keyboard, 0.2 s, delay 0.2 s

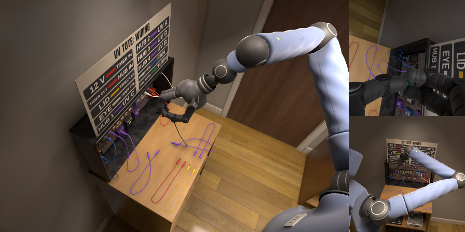R 9 647 502, -66 74 -9, -73 -61 31, 0, tips 0 -11 159, 15 8 159, -15 5 160. Base. Camera 1132, 5 79 61, 100 -7 0

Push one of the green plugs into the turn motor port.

> a9 r22 s11
